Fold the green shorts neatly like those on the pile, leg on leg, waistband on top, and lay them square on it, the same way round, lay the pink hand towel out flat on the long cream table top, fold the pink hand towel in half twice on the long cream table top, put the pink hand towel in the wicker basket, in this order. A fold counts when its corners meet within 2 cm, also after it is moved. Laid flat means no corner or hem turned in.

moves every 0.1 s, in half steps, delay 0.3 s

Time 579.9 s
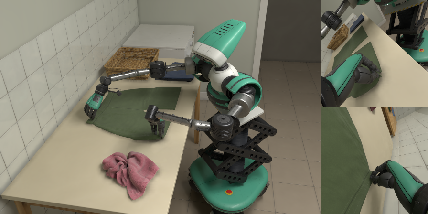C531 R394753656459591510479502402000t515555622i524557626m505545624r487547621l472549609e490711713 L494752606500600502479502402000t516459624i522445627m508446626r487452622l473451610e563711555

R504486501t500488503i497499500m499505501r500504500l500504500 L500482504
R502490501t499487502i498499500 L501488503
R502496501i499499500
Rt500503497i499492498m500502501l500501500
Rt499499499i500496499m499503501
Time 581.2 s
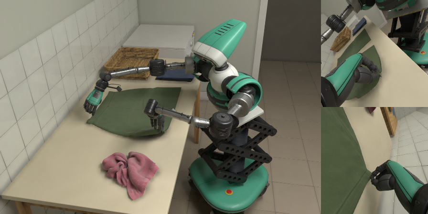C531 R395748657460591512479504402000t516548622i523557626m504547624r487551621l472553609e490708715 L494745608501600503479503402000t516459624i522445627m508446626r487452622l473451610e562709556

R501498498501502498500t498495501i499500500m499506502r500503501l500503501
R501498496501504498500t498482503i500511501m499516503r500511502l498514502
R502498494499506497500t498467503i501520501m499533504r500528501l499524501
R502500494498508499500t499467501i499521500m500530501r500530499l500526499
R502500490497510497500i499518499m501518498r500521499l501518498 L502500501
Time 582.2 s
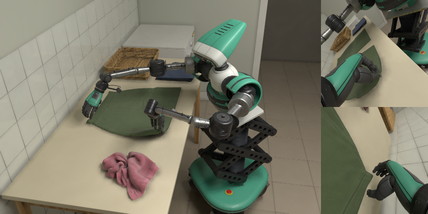C531 R395749655464592514470503405058t514510624i522584626m504582626r487584622l472585609e490708712 L494745608501600503479503402000t516459624i522445627m508446626r487452622l473451610e562709556

R501500492498512495500
R500500494498512495500
R502500494497512497500
R501502496497510497500
R499506497497508497500
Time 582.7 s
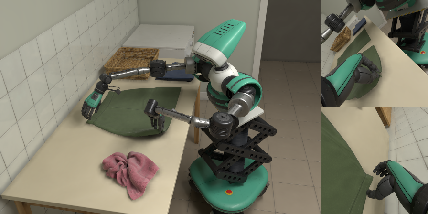C531 R396749652470594515459502409059t515510624i521584625m504583626r487584622l473586609e490707709 L494745608501600503479503402000t516459624i522445627m508446626r487452622l473451610e562709556

R499512497
R501516496
R501516498
R500516500
R502518501
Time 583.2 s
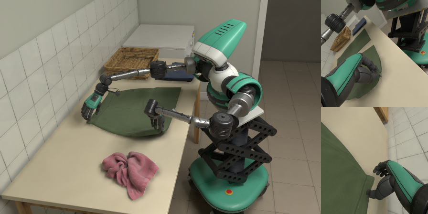C531 R396751651473595515453501412059t515510624i521584625m504583626r487584622l473586609e491707707 L494745608501600503479503402000t516459624i522445627m508446626r487452622l473451610e562709556

R502516501
R499512502
R500508500
R501506498
hold
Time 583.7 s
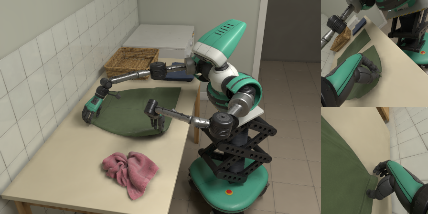C531 R396756651473595515453501412059t515510624i521584625m504583626r487584622l473586609e491710707 L494745608501600503479503402000t516459624i522445627m508446626r487452622l473451610e562709556

hold
hold
R501500503
R499502502
R499506502
R500506500
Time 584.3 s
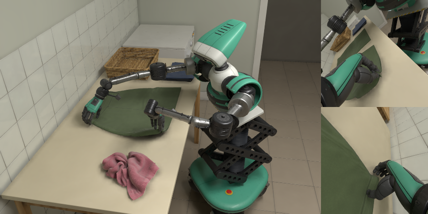C531 R396757651473595515453501412059t515510624i521584625m504583626r487584622l473586609e491710706 L494745608501600503479503402000t516459624i522445627m508446626r487452622l473451610e562709556

R499506502
R497504501
R497506501
R499508502
Ri501500501
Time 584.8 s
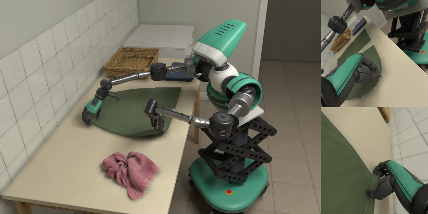C531 R395758651473595515453500412059t515510624i521584625m504583626r487584622l473586609e491711706 L494745608501600503479503402000t516459624i522445627m508446626r487452622l473451610e562709556

Ri501500501
R499508502
L498500499
hold
Rt501500501
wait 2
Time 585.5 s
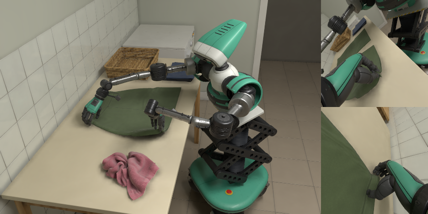C531 R395758651472595514453500412058t515510624i521583626m504583626r487584622l473586609e491711706 L494745608501600503479503402000t516459624i522445627m508446626r487452622l473451610e562709556

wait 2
Rt500503500i500495500m500494500r500495500l500494500
R501508503
R502506505m500494500r500495500l500495500
Rt500504500m500494500r500495500l500495500
R502506505i501495500m500494500r500495500l500494500
R502506505t500504500m500494500r500494500
R502506505t500504499i501495499m500494499r500494500l500495500
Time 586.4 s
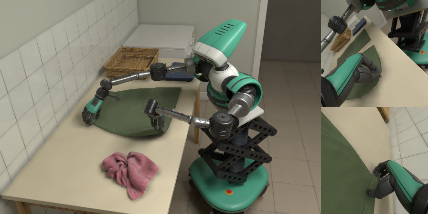C531 R395758651473595514453500412053t515512625i520582626m504578626r487579622l473580609e491711707 L494745608501600503479503402000t516459624i522445627m508446626r487452622l473451610e562709556

R502506505t500505499i500495499m500493499r500494500l500495500
R502506507t500506500i500495500m500494500r500494500l500495500
Ri500496500m500495500r500494500l500495500
R502506505t500505500m500495500r500494500l500495500
R502506505t500506499i500495500m500494499r500494500l500495500
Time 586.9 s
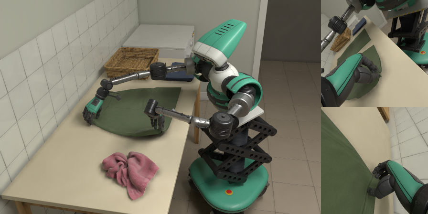C531 R396758652473595515453500412042t515516624i521578625m504569625r487570622l472572609e490711709 L494745608501600503479503402000t516459624i522445627m508446626r487452622l473451610e562709556

R502506505t500506500m500494500r500494500l500495500
R502506505t500506500m500494500r500494500l500495500
Rt500505500i501495500m500494500r500494500l500495500
R500506506t500507500m500494499r500494499l500495500
R502506507i500495500m500494499r500494499l500495500
